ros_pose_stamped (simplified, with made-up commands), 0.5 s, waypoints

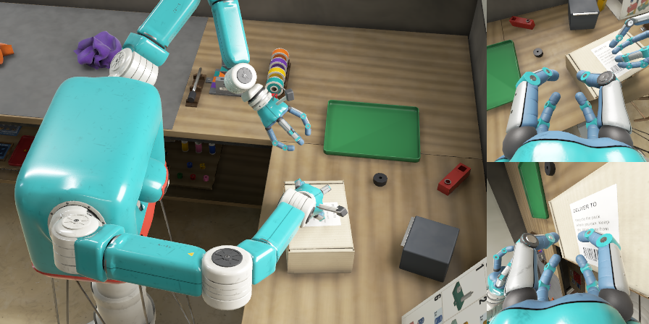R 506 72 126, 17 75 -64, -78 -29 -55, 41, tips 0 -27 123, 29 0 124, 0 28 123, -26 0 123. L 462 227 177, 72 -30 -62, 13 -82 55, 40, tips 0 27 123, 27 0 123, 0 -27 123, -27 0 123. Base. Camera 487 -1188 1454, -8 72 -69, 99 11 -1
right_pose: {position: {x: 0.5055, y: 0.0717, z: 0.1259}, orientation: {x: -0.794, y: 0.433, z: 0.118, w: 0.410}}
right_gripper: {position: 0.0413}
right_thumb: {thumb_x: 0.0000, thumb_y: -0.0268, thumb_z: 0.1233}
right_index: {index_x: 0.0289, index_y: 0.0000, index_z: 0.1239}
right_middle: {middle_x: 0.0000, middle_y: 0.0279, middle_z: 0.1233}
right_ring: {ring_x: -0.0265, ring_y: 0.0000, ring_z: 0.1230}
left_pose: {position: {x: 0.4616, y: 0.2271, z: 0.1769}, orientation: {x: 0.884, y: 0.172, z: 0.362, w: 0.242}}
left_gripper: {position: 0.0401}
left_thumb: {thumb_x: 0.0000, thumb_y: 0.0268, thumb_z: 0.1233}
left_index: {index_x: 0.0269, index_y: 0.0000, index_z: 0.1234}
left_middle: {middle_x: 0.0000, middle_y: -0.0267, middle_z: 0.1235}
left_ring: {ring_x: -0.0267, ring_y: 0.0000, ring_z: 0.1233}
base: {forward: 0.0000, left: 0.0000, turn_left: 0.000}

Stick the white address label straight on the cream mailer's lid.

right_pose: {position: {x: 0.4948, y: 0.0717, z: 0.1020}, orientation: {x: -0.794, y: 0.433, z: 0.119, w: 0.409}}
right_gripper: {position: 0.0399}
right_thumb: {thumb_x: 0.0000, thumb_y: -0.0271, thumb_z: 0.1230}
right_index: {index_x: 0.0267, index_y: 0.0000, index_z: 0.1230}
right_middle: {middle_x: 0.0000, middle_y: 0.0268, middle_z: 0.1231}
right_ring: {ring_x: -0.0269, ring_y: 0.0000, ring_z: 0.1230}
left_pose: {position: {x: 0.4633, y: 0.2299, z: 0.1784}, orientation: {x: 0.885, y: 0.167, z: 0.361, w: 0.243}}
left_gripper: {position: 0.0394}
left_thumb: {thumb_x: 0.0000, thumb_y: 0.0267, thumb_z: 0.1230}
left_index: {index_x: 0.0279, index_y: 0.0000, index_z: 0.1231}
left_middle: {middle_x: 0.0000, middle_y: -0.0271, middle_z: 0.1231}
left_ring: {ring_x: -0.0273, ring_y: 0.0000, ring_z: 0.1239}
base: {forward: 0.0001, left: 0.0000, turn_left: 0.000}
